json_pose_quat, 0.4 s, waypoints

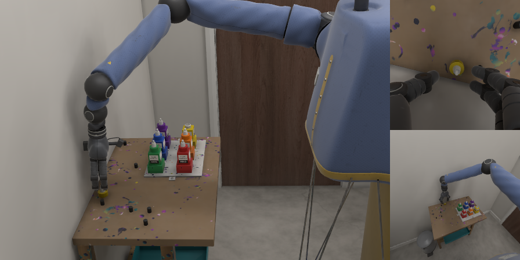R 896 2 67, 9 0 -100, -19 98 -2, 57, tips 0 -40 177, 15 39 178, -15 39 178. Base. Camera 412 1325 946, 9 -88 -46, -100 -7 -6
{"arm": {"position": [0.896, 0.002, 0.067], "rotation": [0.046, -0.097, 0.994, -0.005], "gripper": 0.057, "thumb": [0.000, -0.040, 0.177], "index": [0.015, 0.039, 0.178], "middle": [-0.015, 0.039, 0.178]}, "base": [0.000, 0.000, 0.000]}

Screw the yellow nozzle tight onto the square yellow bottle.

{"arm": {"position": [0.897, 0.004, 0.056], "rotation": [0.045, -0.102, 0.994, -0.003], "gripper": 0.048, "thumb": [0.000, -0.032, 0.177], "index": [0.015, 0.031, 0.178], "middle": [-0.015, 0.031, 0.178]}}
